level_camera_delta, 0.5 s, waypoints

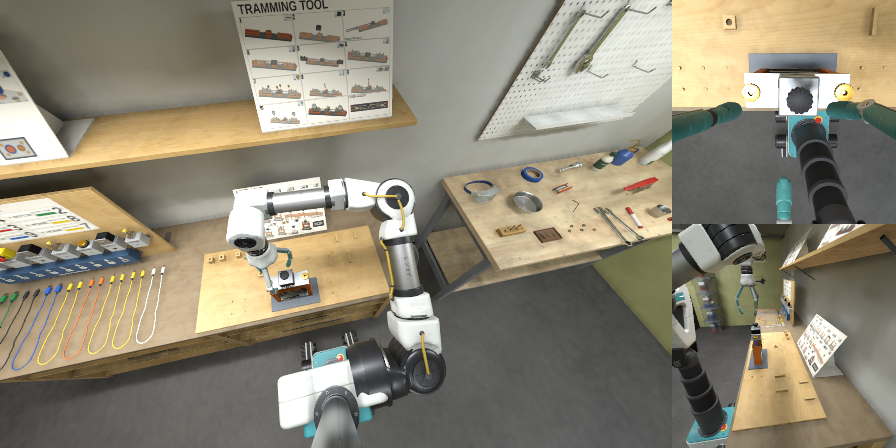R -209 731 265, -1 100 -1, 95 0 -32, 89, tips 0 -51 200, 45 26 200, -44 26 200. Base. Camera 1075, 0 84 54, 100 0 0

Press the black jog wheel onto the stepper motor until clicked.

R439492413500500500501t500499500i500500500m500500500
